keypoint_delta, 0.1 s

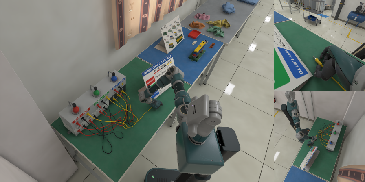R 230 1245 926, 13 90 42, 95 1 -32, 13, tips 17 27 106, 17 67 107, 6 43 74, -10 40 66, -22 39 59. Base. Camera 1249, 4 76 65, 100 -5 0

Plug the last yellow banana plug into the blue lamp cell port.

R500508499495499502504500499t500500500i500500500m500501499r500500499l500500500 B500500500
